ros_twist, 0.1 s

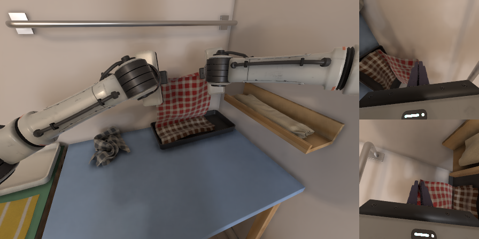R 774 -120 257, 95 -11 -28, -30 -12 -95, 9. L 693 72 257, 95 -3 -30, 31 12 94, 2. Base. Head 0 32. Camera 160 0 428, 85 0 -53, 0 -100 0

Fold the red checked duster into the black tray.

right_twist: {linear: {x: 0.012, y: 0.005, z: 0.032}, angular: {x: 0.04, y: -0.11, z: 0.00}}
right_gripper: {position: 0.005}
left_twist: {linear: {x: 0.014, y: 0.010, z: 0.041}, angular: {x: 0.04, y: -0.14, z: 0.00}}
left_gripper: {position: 0.000}
cmd_vel: {linear: {x: 0.000, y: 0.000}, angular: {z: 0.00}}
head: {pan: 0.00, tilt: 0.00}
